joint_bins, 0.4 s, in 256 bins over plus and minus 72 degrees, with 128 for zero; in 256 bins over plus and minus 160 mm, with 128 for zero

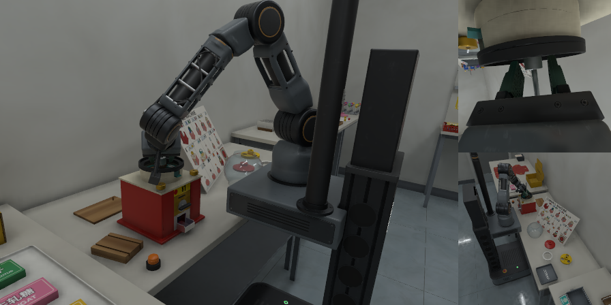R joints -63 27 112 -51 71 139, 353 272 210, 55 -55 -63, 70 71 -1, 40. Torso joints 475. Base. Camera -221 855 464, 50 -82 -29, -85 -53 5

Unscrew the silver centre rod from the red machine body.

128 128 128 128 128 128 0 128 128 128 128
